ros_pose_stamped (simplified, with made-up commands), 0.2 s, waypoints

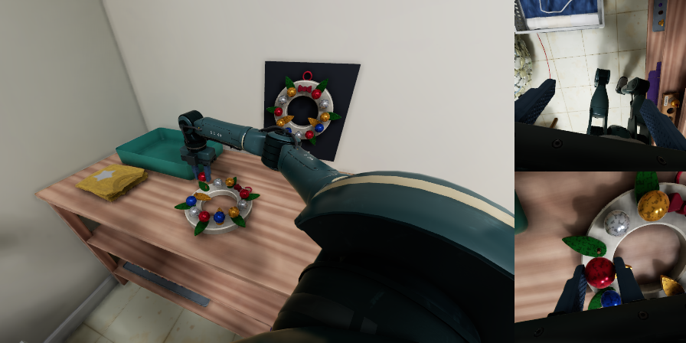R 595 -362 92, 0 0 -100, -93 -37 0, 35. L 362 206 346, 0 0 -100, 0 -100 0, 110. Base. Head -50 35. Camera 86 -68 504, 53 -63 -57, -77 -64 0
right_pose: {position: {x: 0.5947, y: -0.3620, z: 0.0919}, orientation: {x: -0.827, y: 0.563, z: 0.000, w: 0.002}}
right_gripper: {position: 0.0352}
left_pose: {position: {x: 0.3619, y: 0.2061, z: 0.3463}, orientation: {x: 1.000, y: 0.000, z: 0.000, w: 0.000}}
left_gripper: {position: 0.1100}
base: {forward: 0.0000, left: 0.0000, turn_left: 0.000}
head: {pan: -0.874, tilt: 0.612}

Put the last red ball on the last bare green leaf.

right_pose: {position: {x: 0.5975, y: -0.3675, z: 0.0576}, orientation: {x: -0.827, y: 0.563, z: 0.000, w: 0.002}}
right_gripper: {position: 0.0268}
left_pose: {position: {x: 0.3620, y: 0.2064, z: 0.3457}, orientation: {x: 1.000, y: 0.000, z: 0.000, w: 0.000}}
base: {forward: -0.0005, left: -0.0002, turn_left: 0.000}
